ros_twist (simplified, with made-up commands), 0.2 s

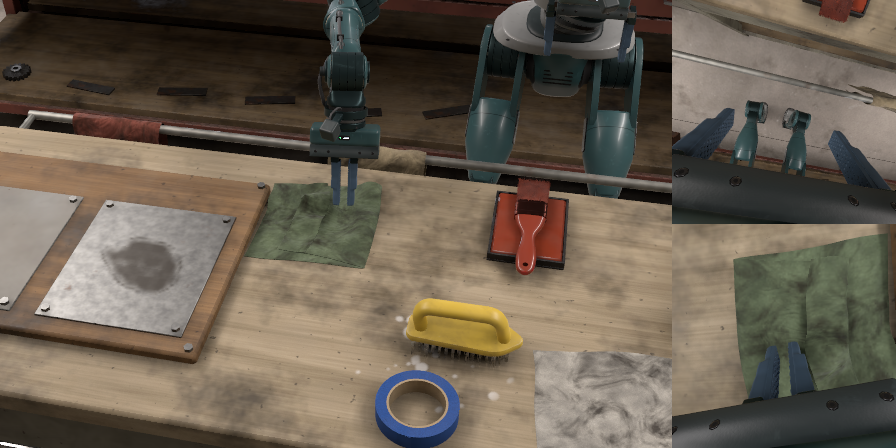R 680 -335 894, 37 4 -93, 14 -99 1, 12. L 416 25 1057, 0 0 -100, 0 -100 0, 110. Camera 1872 -55 1902, -73 -18 -66, -22 98 -2

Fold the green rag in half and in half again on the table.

right_twist: {linear: {x: 0.002, y: 0.005, z: -0.018}, angular: {x: 0.00, y: 0.00, z: 0.00}}
right_gripper: {position: 0.012}
left_twist: {linear: {x: 0.000, y: 0.000, z: 0.000}, angular: {x: 0.00, y: 0.00, z: 0.00}}
left_gripper: {position: 0.110}
